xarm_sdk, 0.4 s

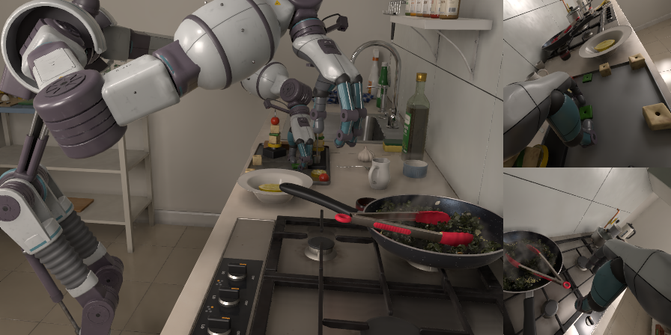R 627 -655 270, -3 -2 -100, 25 -97 1, 76, tips 21 10 153, 30 106 155, 5 106 155. L 715 -67 -3, -7 -4 -100, -15 99 -3, 24, tips 24 -27 133, 25 -89 135, 8 -55 93. Base. Camera 355 -1470 480, 14 94 -32, 99 -15 0
right.set_servo_cartesian([626.7, -655.4, 269.7, 179.6, 1.8, 14.2])
right.set_gripper_position(545)
right.move_thumb(21.5, 9.6, 153.3)
right.move_index(29.6, 106.1, 154.7)
right.move_middle(5.3, 106.5, 154.5)
left.set_servo_cartesian([714.6, -67.3, -3.0, -178.2, -4.1, -171.7])
left.set_gripper_position(174)
left.move_thumb(23.9, -27.0, 133.0)
left.move_index(24.9, -89.1, 135.3)
left.move_middle(8.0, -54.6, 92.6)
base.move(0.0, 0.0, 0.0)

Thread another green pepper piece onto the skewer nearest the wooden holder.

right.set_servo_cartesian([627.0, -655.7, 269.3, 179.6, 1.8, 14.2])
right.set_gripper_position(546)
right.move_thumb(21.5, 9.7, 153.3)
right.move_index(29.9, 106.7, 154.7)
right.move_middle(5.4, 105.7, 154.7)
left.set_servo_cartesian([714.8, -67.5, -3.3, -178.2, -4.0, -171.7])
left.set_gripper_position(120)
left.move_thumb(23.9, -32.0, 133.0)
left.move_index(25.5, -83.0, 135.3)
left.move_middle(8.0, -54.6, 92.7)
base.move(0.2, 0.0, 0.0)
